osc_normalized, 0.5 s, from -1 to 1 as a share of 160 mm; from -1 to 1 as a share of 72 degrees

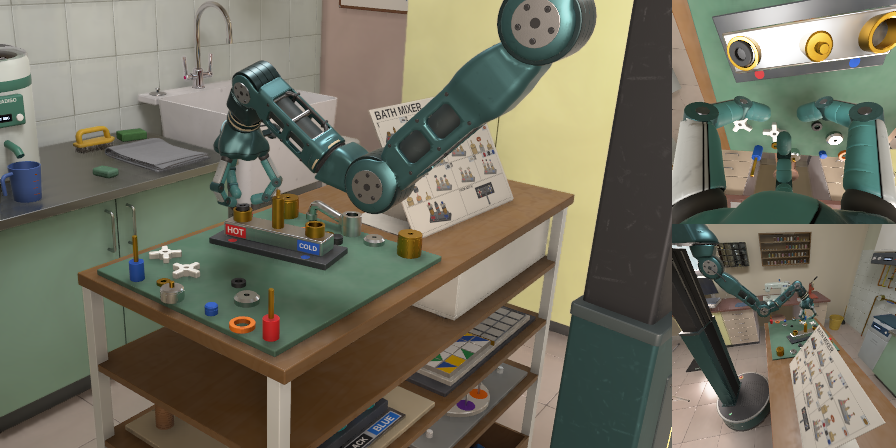R 598 92 118, 2 1 -100, -95 33 -2, 34, tips 0 -25 137, 22 12 137, -22 13 137. Base. Camera -417 900 568, 65 -68 -35, -71 -70 4

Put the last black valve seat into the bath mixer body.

[-0.451, 0.391, -0.358, -0.004, 0.009, -0.030, 0.54, 0.000, 0.000, 0.000, 0.000, 0.000, 0.000, 0.000, 0.000, 0.000, 0.000, 0.000, 0.000]
